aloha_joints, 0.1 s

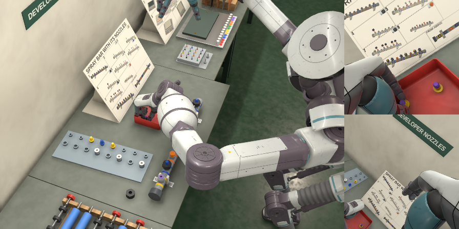R joints 147 47 -62 105 83 -108 54, 682 -195 501, 0 0 -100, 100 0 0, 119, tips 21 -14 152, 30 130 154, 6 130 155. L joints 131 27 -102 102 55 -63 73, 799 -64 36, 0 -1 -100, -97 25 -1, 3, tips 21 -40 154, 24 -72 155, 9 -55 81. Torso joints 269. Base. Camera 605 1161 1398, 4 -68 -73, -99 -10 4
[2.284, 0.468, -1.787, 1.784, 0.968, -1.103, 1.267, 0.02, 0.021, -0.040, 0.154, 0.024, -0.072, 0.155, 0.009, -0.055, 0.081, 2.565, 0.815, -1.085, 1.833, 1.442, -1.881, 0.950, 1.00, 0.021, -0.014, 0.152, 0.030, 0.130, 0.154, 0.006, 0.130, 0.155, 0.269, 0.000, 0.000, 0.000]

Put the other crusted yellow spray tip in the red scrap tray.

[2.285, 0.468, -1.787, 1.784, 0.968, -1.103, 1.267, 0.07, 0.021, -0.036, 0.154, 0.023, -0.076, 0.155, 0.009, -0.055, 0.081, 2.565, 0.815, -1.085, 1.833, 1.443, -1.881, 0.950, 1.00, 0.021, -0.014, 0.152, 0.030, 0.130, 0.154, 0.006, 0.130, 0.155, 0.269, 0.000, 0.000, 0.000]
